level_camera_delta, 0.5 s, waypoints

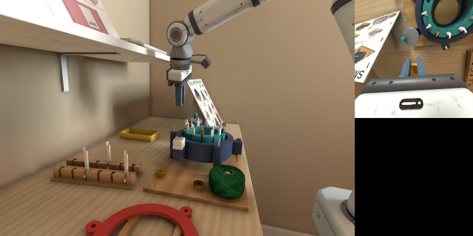R 13 89 672, 3 96 29, -33 28 -90, 16. Base. Camera 1060, 1 22 98, 100 -3 0

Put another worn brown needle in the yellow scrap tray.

R535516434469546507500 B500500500
